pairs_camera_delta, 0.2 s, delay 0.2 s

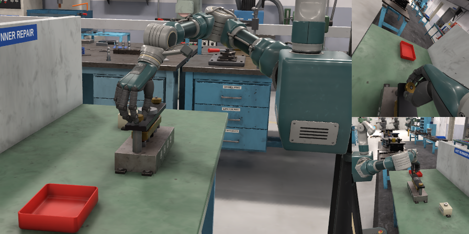R -95 -1 1260, -2 97 24, -60 18 -78, 22, tips 16 29 124, 21 65 125, 3 67 125, -12 61 122, -28 63 109. Base. Camera 450, 2 -97 -24

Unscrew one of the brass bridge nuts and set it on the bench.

position x=-1 y=-1 z=+2 rotation rx=+0.7 ry=-45.8 rz=-11.3 grip=-15 thumb thumb_x=-2 thumb_y=+17 thumb_z=-6 index index_x=-1 index_y=-11 index_z=-3 middle middle_x=+1 middle_y=-8 middle_z=-3 ring ring_x=+0 ring_y=+0 ring_z=+0 | base forward=+0 left=+0 turn_left=+0.0
